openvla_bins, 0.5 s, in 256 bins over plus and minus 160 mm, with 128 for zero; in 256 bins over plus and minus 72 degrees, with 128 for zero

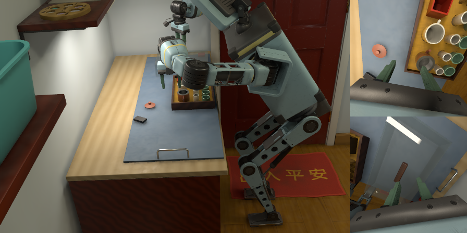R 35 -418 2193, 7 86 51, -60 -37 70, 42. L -17 -149 1829, 8 85 51, 100 -5 -7, 66. Base. Camera 931, -7 -85 -52

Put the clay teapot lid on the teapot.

128 128 128 128 128 128 97 50 161 145 128 128 128 153 128 128 128
